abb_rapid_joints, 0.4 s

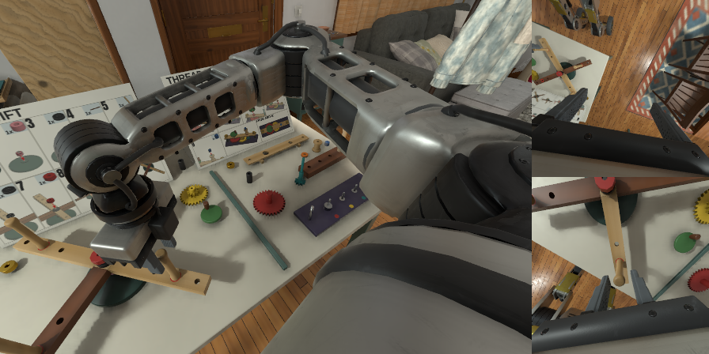R joints 94 29 -98 118 -90 83 51, 348 -63 154, 0 0 -100, 61 -79 0, 36. L joints -4 143 18 68 140 -114 1, 340 405 546, 0 0 -100, 0 100 0, 110. Torso joints 427. Base. Head -45 44. Camera 98 -58 505, 51 -51 -69, -71 -71 0
T_ROB_R: MoveAbsJ [94.3,28.9,-98.3,117.6,-89.7,82.6,50.8], vmax, fine, tool0;
T_ROB_R: g_MoveTo 36.1;
T_ROB_L: MoveAbsJ [-3.5,143.3,18.1,68.2,139.9,-114.4,0.7], vmax, fine, tool0;
T_ROB_L: g_MoveTo 110.0;
Set_torso [427.2];
Set_base [0.0,0.0,0.0];
Set_head [-44.9,43.7];

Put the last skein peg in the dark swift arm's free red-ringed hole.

T_ROB_R: MoveAbsJ [100.6,41.0,-95.2,122.1,-82.3,87.5,43.4], vmax, fine, tool0;
T_ROB_L: MoveAbsJ [-3.6,143.4,18.1,68.1,139.9,-114.5,0.6], vmax, fine, tool0;
Set_head [-44.8,43.6];
